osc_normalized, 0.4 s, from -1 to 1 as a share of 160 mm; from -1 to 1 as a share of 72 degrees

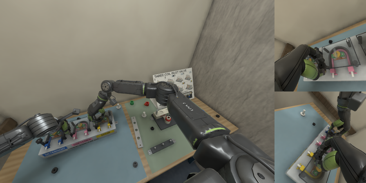R 499 56 983, -1 -1 -100, -19 98 -1, 17, tips 16 30 125, 24 62 125, 7 62 125, -10 42 56, -22 42 51. L 503 229 968, 1 0 -100, -94 -35 -1, 18, tips 15 -29 125, 24 -62 126, 6 -62 125, -10 -43 56, -22 -42 51. Base. Camera 105 -31 1454, 73 -30 -61, -37 -93 0

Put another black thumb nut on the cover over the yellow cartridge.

[0.032, 0.186, -0.054, 0.001, -0.005, 0.101, 0.96, 0.000, 0.000, 0.000, 0.000, 0.000, 0.000, 0.000, 0.000, 0.000, 0.000, 0.000, 0.000, 0.000, 0.000, 0.000, -0.001, 0.001, 0.001, 0.000, 0.000, 0.000, 0.96, 0.000, 0.000, 0.000, 0.000, 0.000, 0.000, 0.000, 0.000, 0.000, 0.000, 0.000, 0.000, 0.000, 0.000, 0.000, 0.000, 0.000, 0.000]
